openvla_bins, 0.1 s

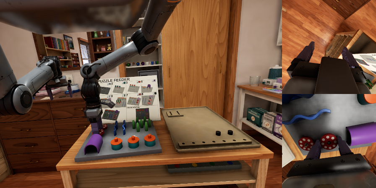R -211 181 670, 8 97 23, 6 22 -97, 55. L -484 14 829, -3 87 49, 92 -16 35, 94. Base. Camera 361, -8 -97 -23

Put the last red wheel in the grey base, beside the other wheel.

128 130 128 128 128 128 127 128 128 128 128 128 128 255 128 128 128
